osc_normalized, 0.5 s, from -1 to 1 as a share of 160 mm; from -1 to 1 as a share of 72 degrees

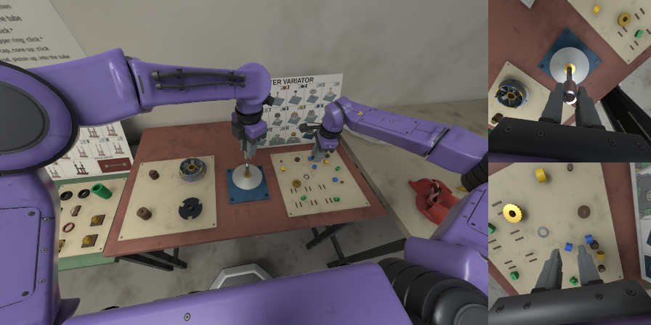R 510 -366 79, 0 0 -100, 98 -19 0, 28. L 471 -76 208, 0 0 -100, -87 -48 0, 23. Base. Head -9 53. Camera 124 -11 604, 60 -9 -80, -15 -99 0

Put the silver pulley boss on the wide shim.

[0.000, 0.000, 0.000, 0.000, 0.000, 0.000, 0.41, 0.001, 0.002, -0.218, 0.000, 0.000, 0.000, 1.00, 0.000, 0.000, 0.000, 0.000, 0.000]
